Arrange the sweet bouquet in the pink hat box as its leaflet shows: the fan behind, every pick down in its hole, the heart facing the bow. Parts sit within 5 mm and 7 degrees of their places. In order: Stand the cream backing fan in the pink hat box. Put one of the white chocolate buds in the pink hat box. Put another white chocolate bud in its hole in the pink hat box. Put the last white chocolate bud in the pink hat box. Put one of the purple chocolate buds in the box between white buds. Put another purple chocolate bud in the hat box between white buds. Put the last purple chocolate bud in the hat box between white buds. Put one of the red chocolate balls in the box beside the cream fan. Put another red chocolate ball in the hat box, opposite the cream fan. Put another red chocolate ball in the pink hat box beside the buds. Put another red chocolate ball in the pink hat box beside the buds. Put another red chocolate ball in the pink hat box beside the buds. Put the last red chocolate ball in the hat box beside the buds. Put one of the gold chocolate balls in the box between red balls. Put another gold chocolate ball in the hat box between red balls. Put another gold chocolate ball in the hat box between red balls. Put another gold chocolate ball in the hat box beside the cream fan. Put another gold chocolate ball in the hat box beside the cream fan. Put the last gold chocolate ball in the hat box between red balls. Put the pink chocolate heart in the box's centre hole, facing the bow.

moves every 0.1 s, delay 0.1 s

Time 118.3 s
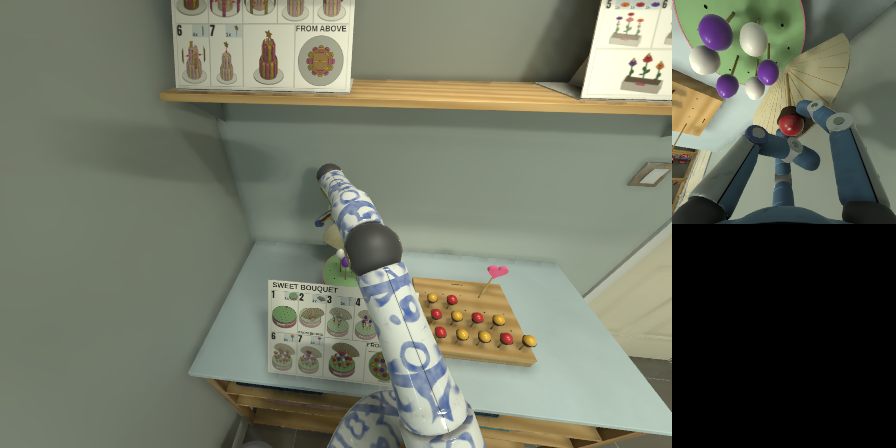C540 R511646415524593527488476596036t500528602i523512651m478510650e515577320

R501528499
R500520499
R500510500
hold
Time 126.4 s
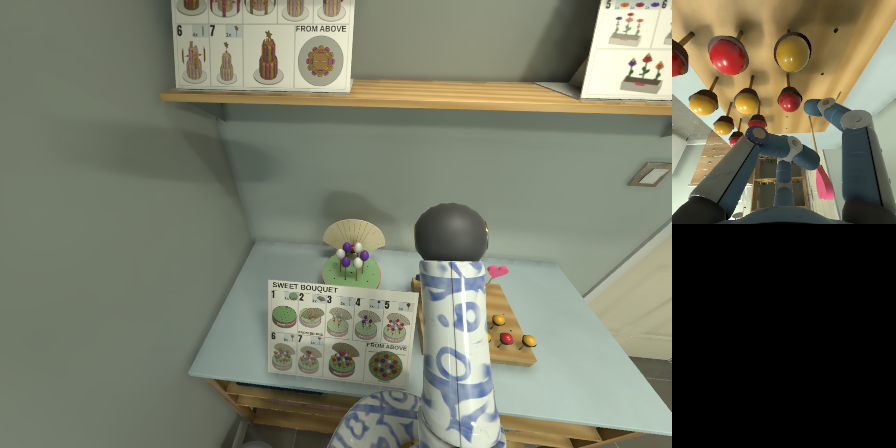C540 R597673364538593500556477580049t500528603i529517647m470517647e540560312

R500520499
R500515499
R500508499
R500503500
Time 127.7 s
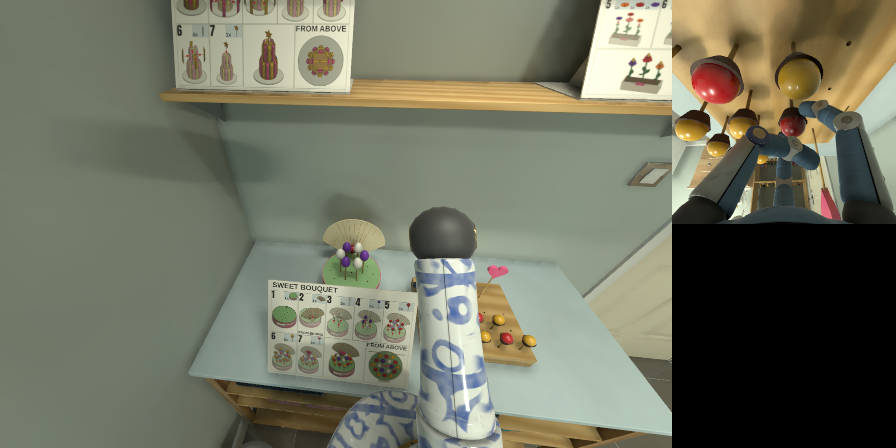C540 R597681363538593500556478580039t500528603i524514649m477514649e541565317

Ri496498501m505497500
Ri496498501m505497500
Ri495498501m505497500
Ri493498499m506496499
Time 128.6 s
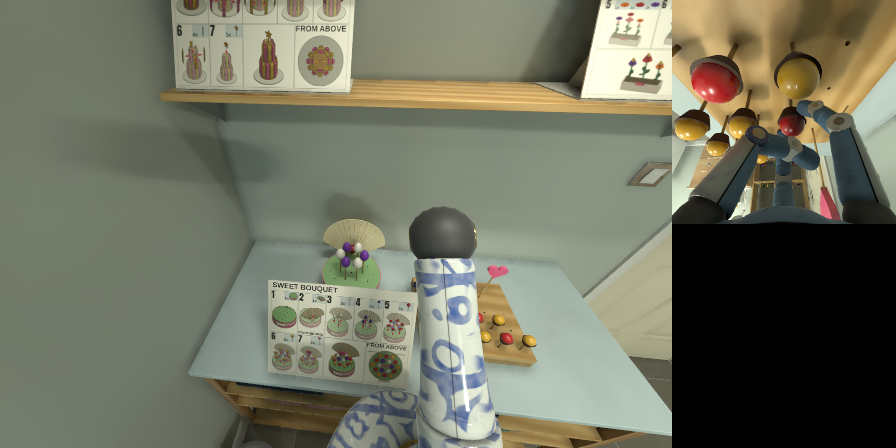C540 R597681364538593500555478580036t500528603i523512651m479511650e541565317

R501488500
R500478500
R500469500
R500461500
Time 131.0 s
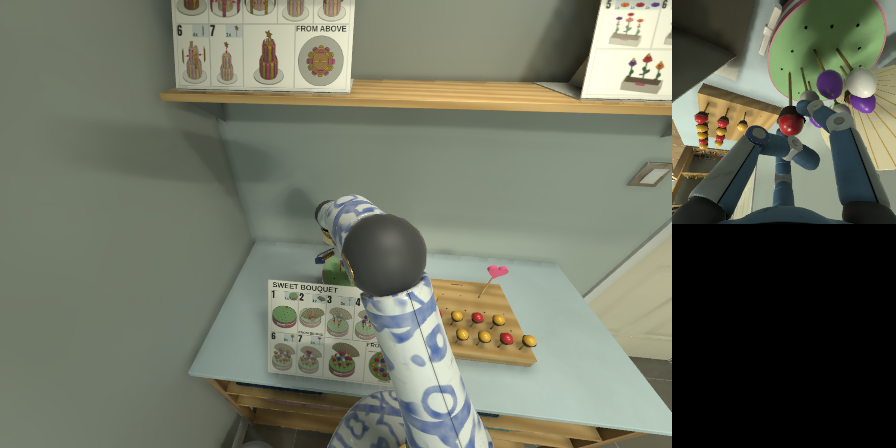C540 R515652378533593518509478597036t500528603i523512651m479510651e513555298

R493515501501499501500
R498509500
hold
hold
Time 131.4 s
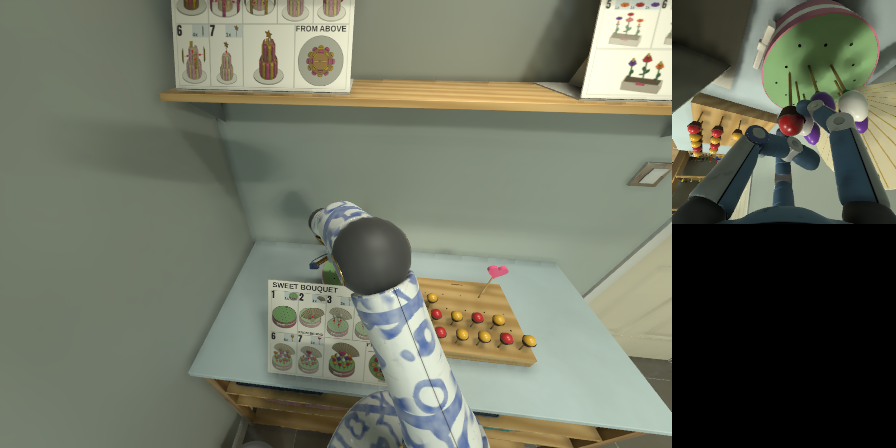C540 R512657379532593519508477597036t500528603i523512651m479510651e511557300

hold
hold
hold
R500500500499500498500
R499501500498500497500
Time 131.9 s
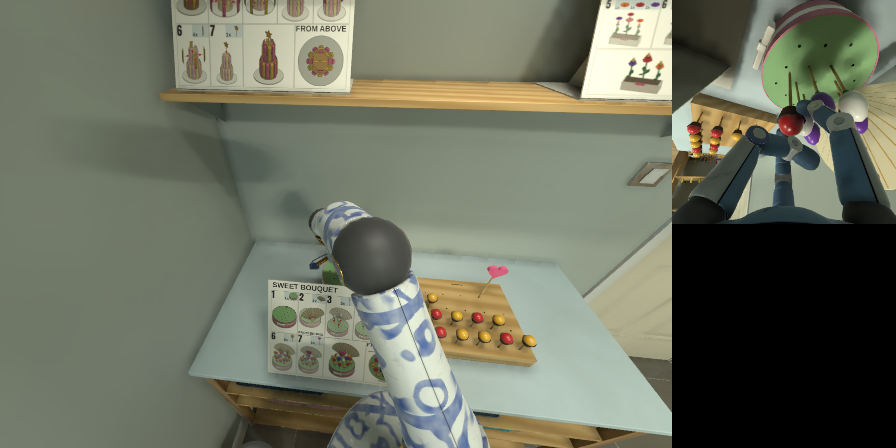C540 R512656379533593519508477597036t500528603i523512651m479510651e511557300

R499501501498500496500
R499502501498500496500
R500504500499500497500
R500505500
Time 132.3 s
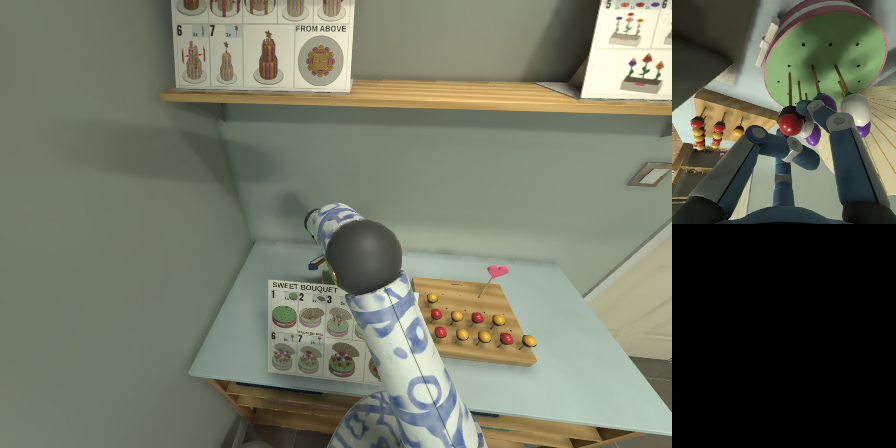C540 R512657379538591516507480598036t500528603i523512651m479510651e508559301

R500504500
hold
R500500500
hold
hold
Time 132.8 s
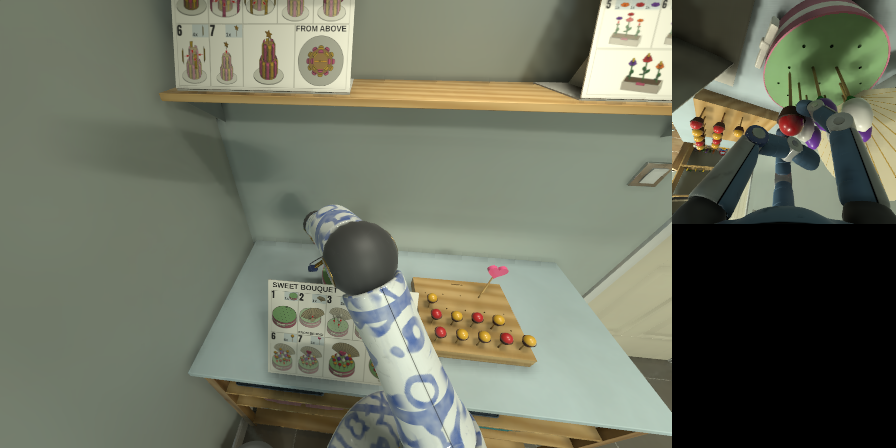C540 R512659379538591516507480598036t500528603i523512651m479510651e508560302

R500502500
R500505500
R500506499
R500505499
R500505500
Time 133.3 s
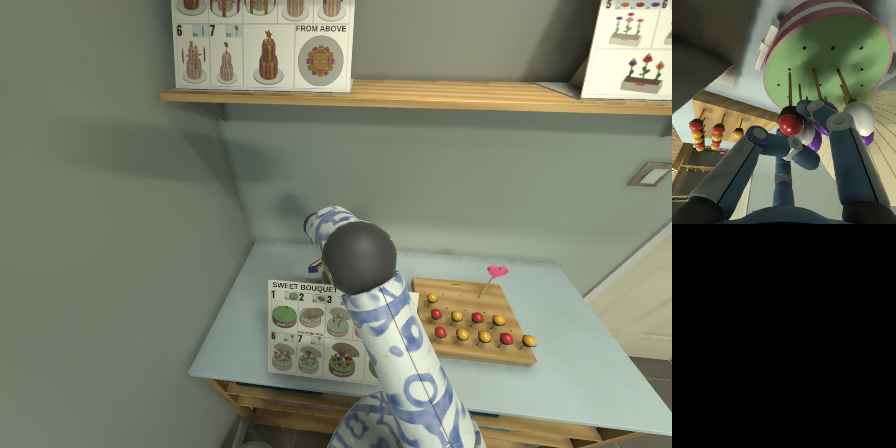C540 R512661379538591516507480598036t500528603i523512651m479510651e507561302

R500506500
R500506500
R500506499
R500506500
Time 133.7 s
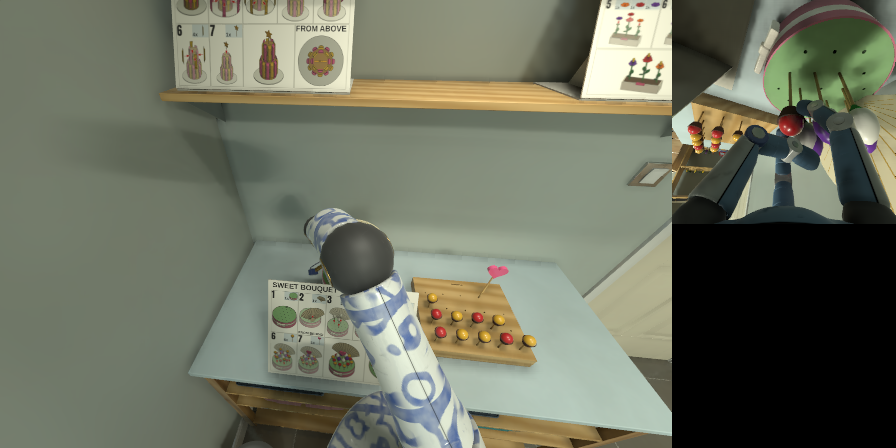C540 R512663379538591516507480598036t500528603i523512651m479510651e507562303

R500506500499500500500
R500505500
R500505500
R500505500
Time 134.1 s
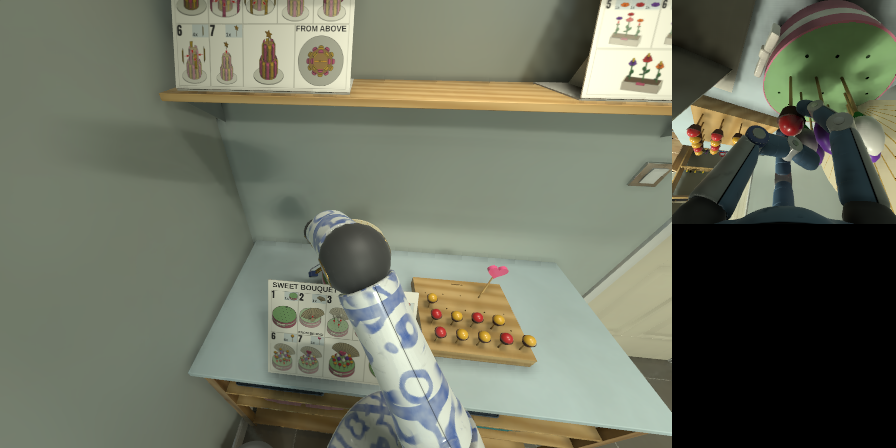C540 R512666379538591515507481598036t500528603i523512651m479510651e506563304

R500506500
R501506500
R501506500
R500505500
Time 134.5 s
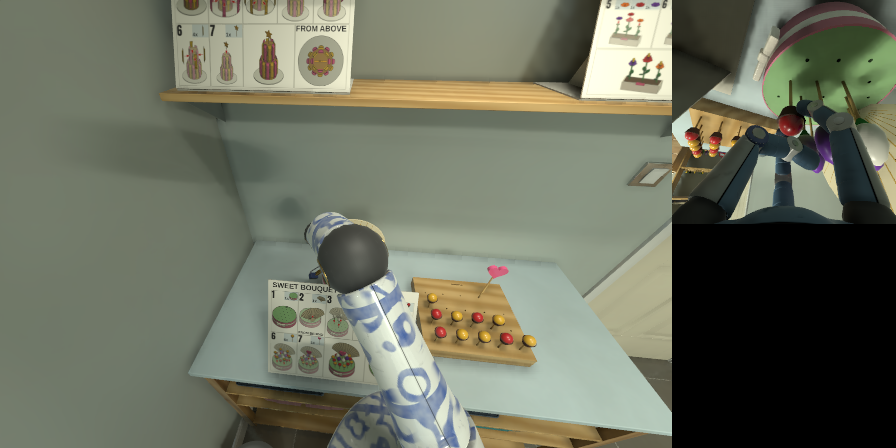C540 R512668379538591515507481598036t500528603i523512651m479510651e506564305

R500505500
R500505500
R500505500
R500504500
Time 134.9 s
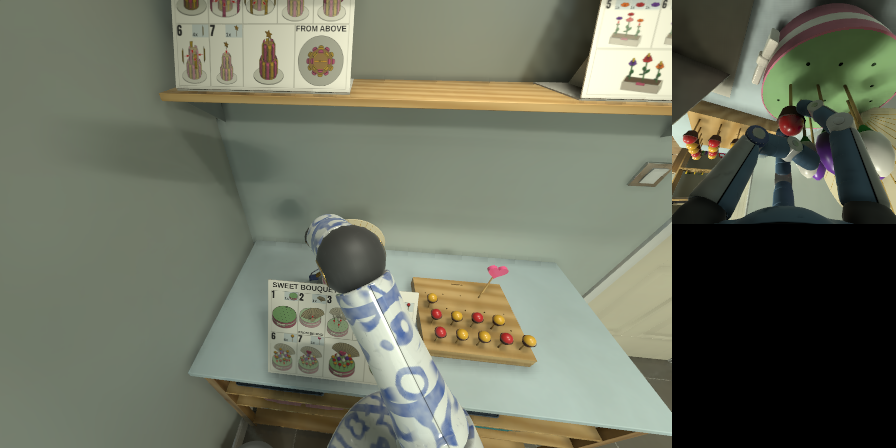C540 R512670379538591516507480598036t500528603i523512651m479510651e505565306

hold
hold
hold
Ri504502500m494503500
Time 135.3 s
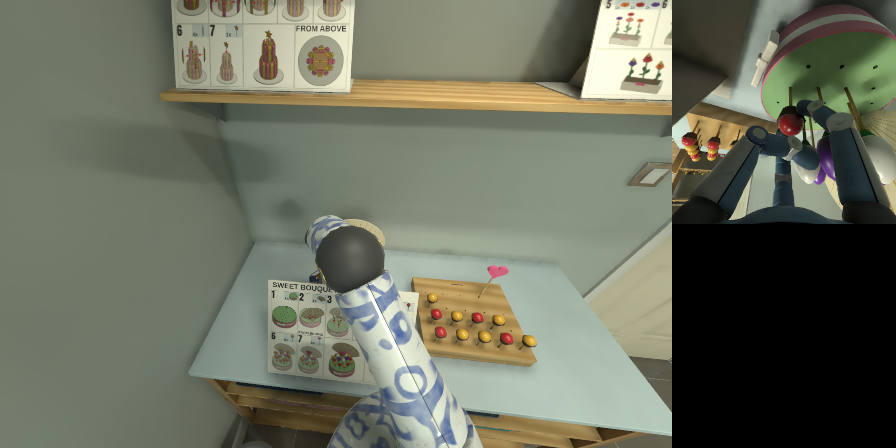C540 R512671379538591516507480598036t500528603i523512651m479510651e505566306

Ri506504500m495503500
Rm496502499
Ri504503499m496503499
Ri504503499m496503499
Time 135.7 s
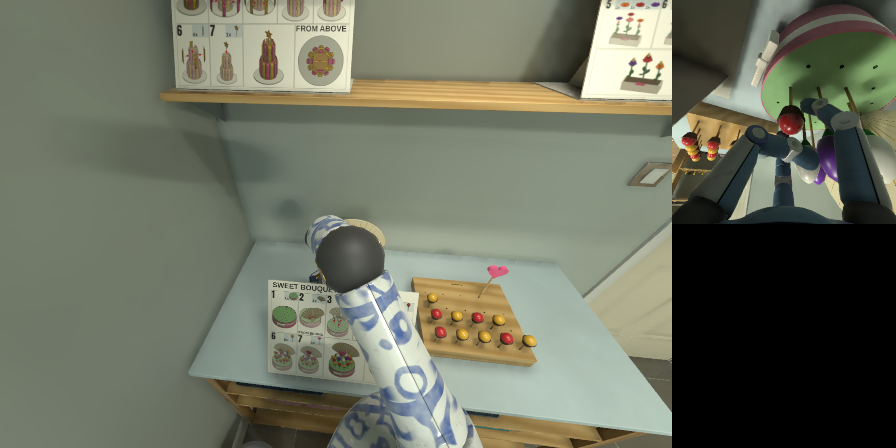C540 R512671379538591516507480598044t500528603i528515651m474513650e505566306

Ri504503499m497503499
Ri503502499m497503499
Ri501501499m497503499
Ri500501499m498502499
Ri499500499m499501499
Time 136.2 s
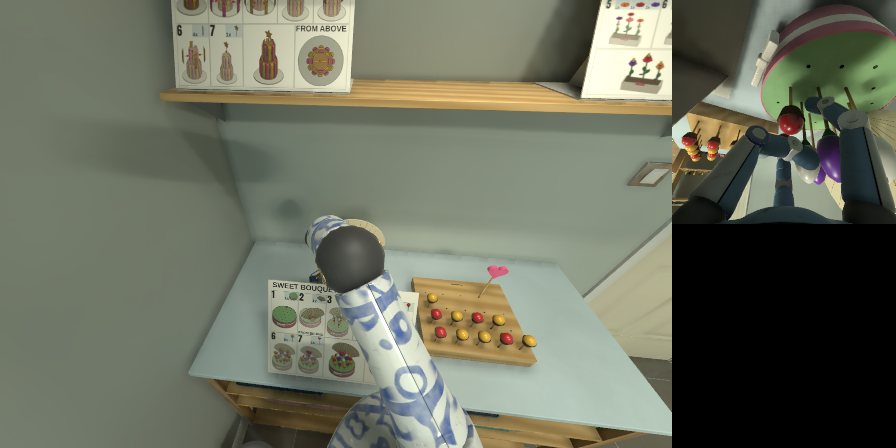C540 R512671379538591516507480598050t500528603i531518649m470517648e505566306

Ri499500498m501500498
hold
R500498500i499499498
R499491499
R499483499
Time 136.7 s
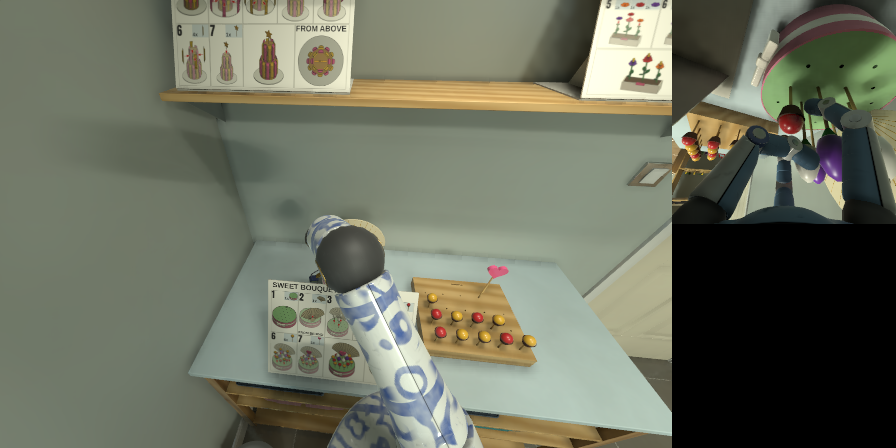C540 R512670379538591516507481598048t500528603i530517647m471517647e505565305

R501474498
R504469497501502500500
R511471495502506500500
R518477492503510501500
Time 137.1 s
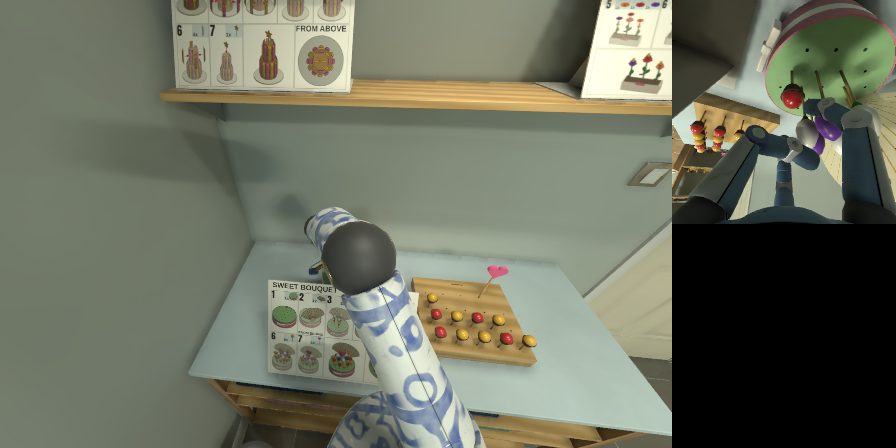C540 R514658377538591516510479597048t500528603i530517646m471517647e508559301

R524484491505513502500
R528488490506516503500
R529493490506517503500
R528496490506518503500e505492492
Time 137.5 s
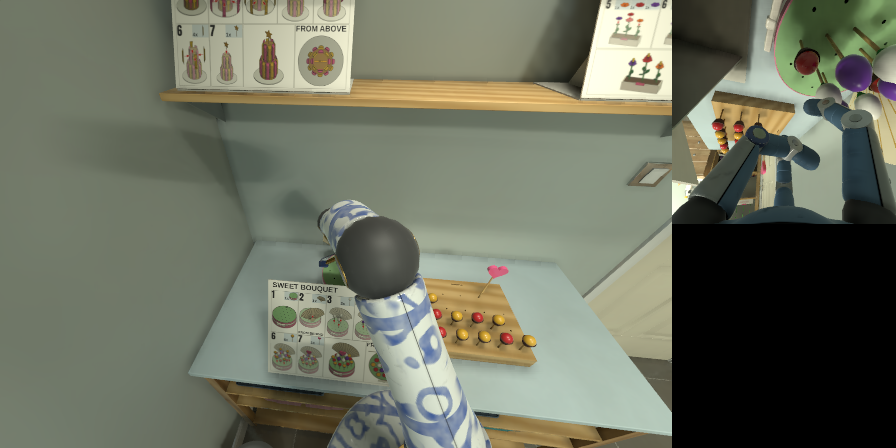C540 R525653373538591515531472591048t500528603i530517646m471517647e513553296

R527498491506518503500
R526500492506518503500
R525501493506518502500
R524501493506518502500
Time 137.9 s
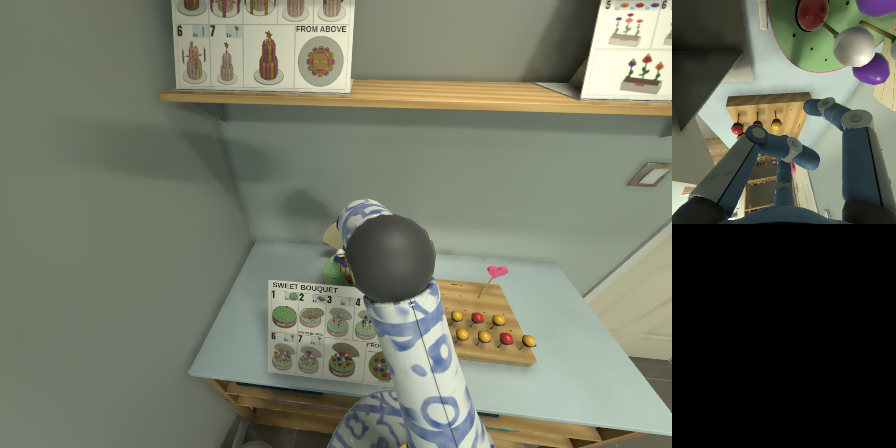C540 R536653370537592513555467577048t500528603i530517646m471517647e515551294

R523502493506517503500
R523502494506517503500
R523502494506518502500
R521501495507518502500
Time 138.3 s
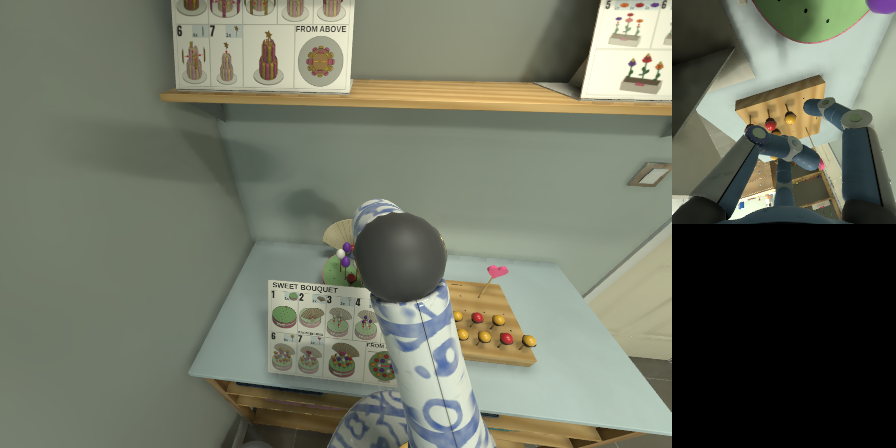C540 R544654368537592512571464560048t500528603i530517646m471517647e517550293

R521501495507518502500
R522501495506518502500
R522502494506518503500
R521502494506517503500
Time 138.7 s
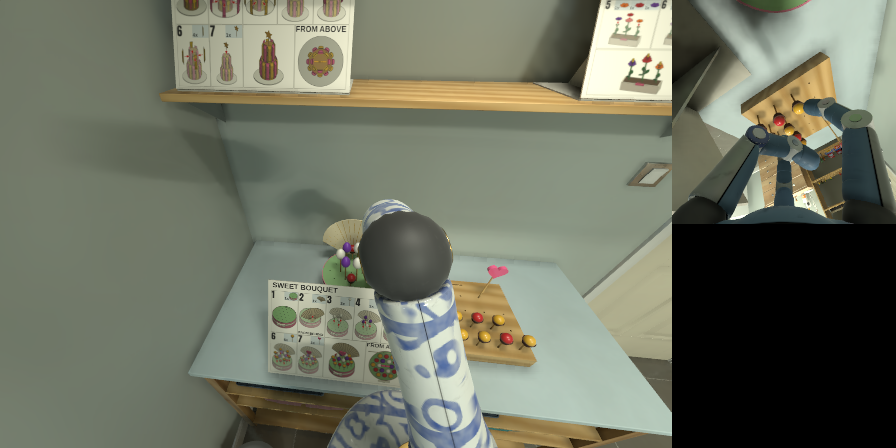C540 R554655365536592511587462532048t500528603i530517646m471517647e519549293

R521501495506518502500
R522501495506518502500
R522502495506518502500
R523501494506518502500
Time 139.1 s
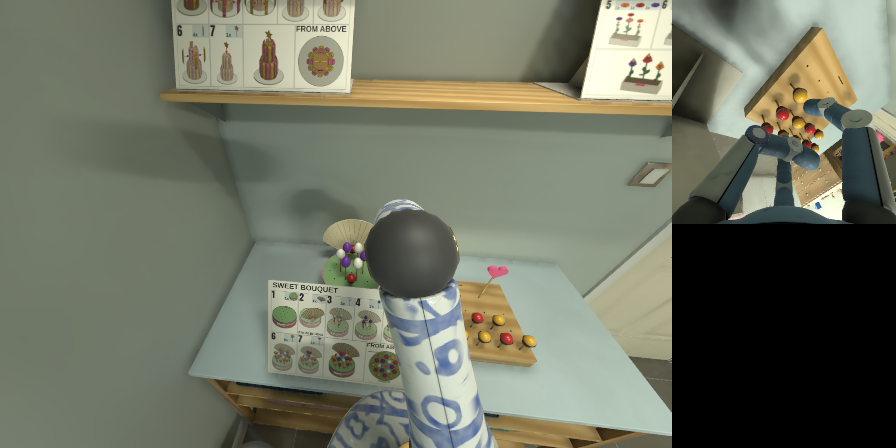C540 R562656363536593510593463509048t500528603i530517646m471517647e520549294

R523501495506518502500
R524501495506517502500
R524501494506518502500
R524501494506518502500
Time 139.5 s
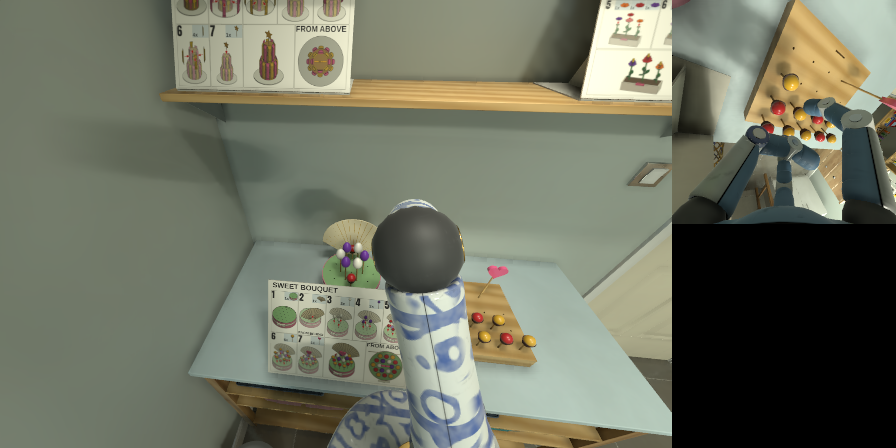C540 R573656361535593509592468478048t500528603i530517646m471517647e523550296

R525502494506518502500
R526502494506518501500
R527502494506517501500
R528503493506517502500
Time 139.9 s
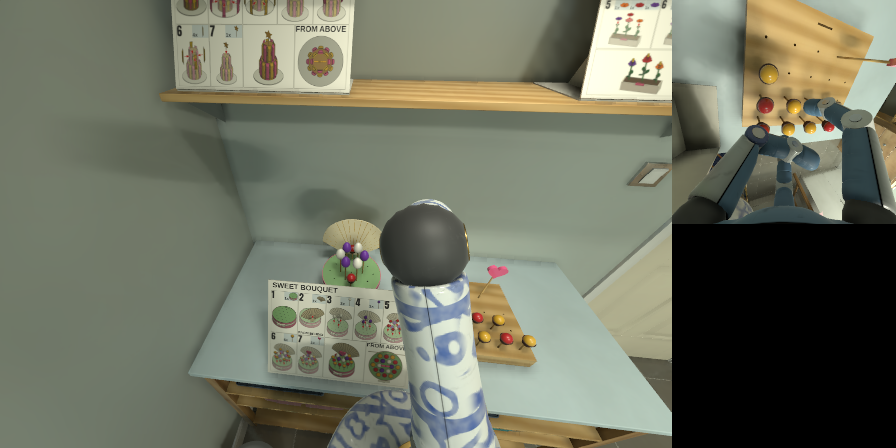C540 R584657358535593508584473453048t500528603i530517646m471517647e526551299

R530504492506518502500
R531505492506518501500
R533508492506518501500
R534510492505516501500
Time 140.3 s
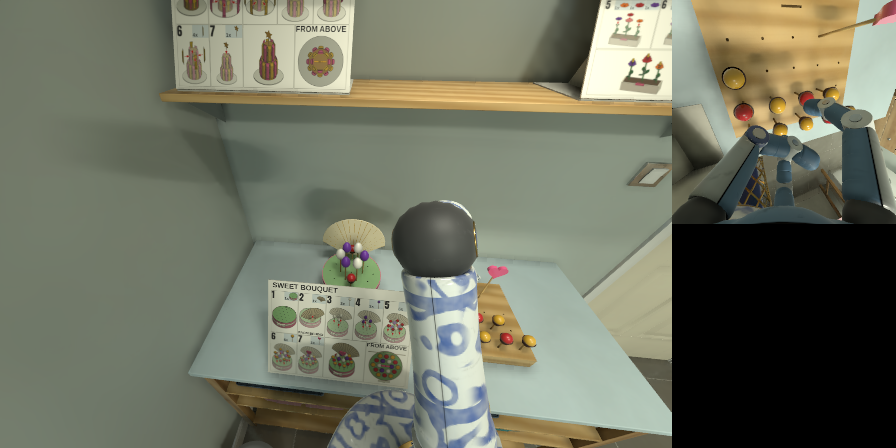C540 R597660355534594507569480430048t500528603i530517646m471517647e531553303

R531514492504513501500
R526516493503510501500
R518517495
R510515497
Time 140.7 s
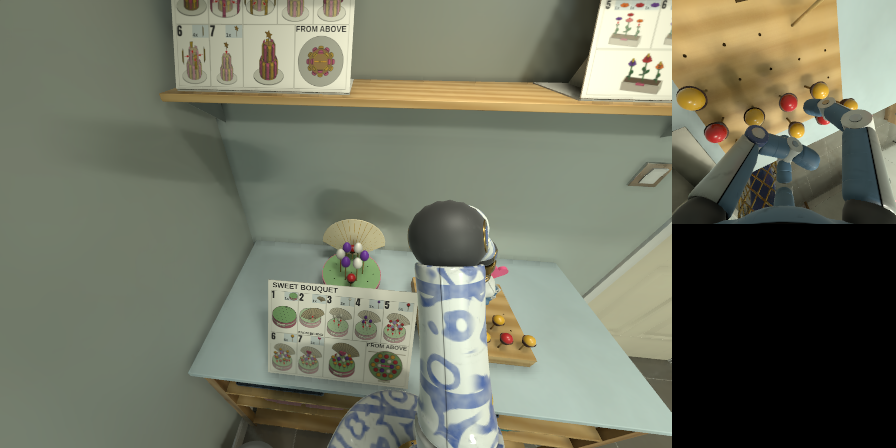C540 R608666352533594505558484420048t500528603i530517646m471517647e538556308

R503509499501500500500
hold
R500500500
hold
